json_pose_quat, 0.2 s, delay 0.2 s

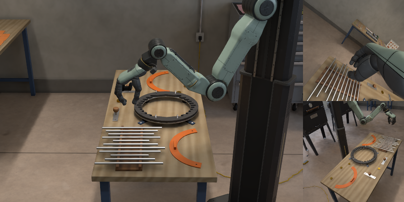R 538 -350 305, 0 1 -100, 56 -83 0, 23, tips 20 33 149, 30 75 150, 8 76 150, -13 49 80. Base. Camera 1795 726 1140, -71 -54 -45, -60 80 0
{"arm": {"position": [0.538, -0.350, 0.305], "rotation": [0.003, -0.957, -0.292, -0.002], "gripper": 0.023, "thumb": [0.020, 0.033, 0.149], "index": [0.030, 0.075, 0.150], "middle": [0.008, 0.076, 0.150], "ring": [-0.013, 0.049, 0.080]}, "base": [0.000, 0.000, 0.000]}

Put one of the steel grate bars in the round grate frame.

{"arm": {"position": [0.505, -0.376, 0.267], "rotation": [0.002, -0.990, -0.143, 0.000], "gripper": 0.013, "thumb": [0.020, 0.039, 0.148], "index": [0.030, 0.072, 0.150], "middle": [0.008, 0.072, 0.150], "ring": [-0.014, 0.048, 0.080]}}
